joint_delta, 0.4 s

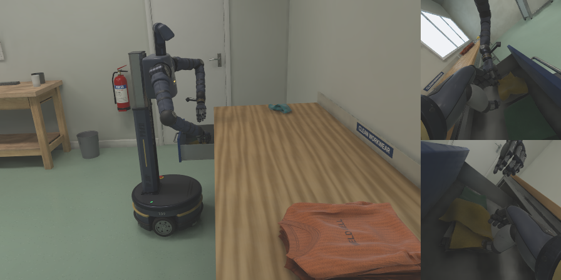R joints 19 52 -75 104 102 -15 -75, 302 -80 650, 7 34 -94, 20 92 34, 46, tips 15 17 124, 21 77 125, 4 77 125, -13 78 122, -28 80 109. L joints 80 58 -139 125 39 8 4, 268 96 768, 1 -37 -93, -3 93 -37, 44, tips 15 -18 125, 21 -77 126, 4 -76 125, -13 -77 121, -27 -79 109. Torso joints 664. Base. Camera 479 -2319 1490, -5 94 -34, 100 4 -4

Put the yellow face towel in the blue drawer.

R533475455500405526607500t500500500i500500500m500500500r500500500l500500500 L499500500500500500500499t500499500i500500500m500500500r500500500l500501500 B500500500
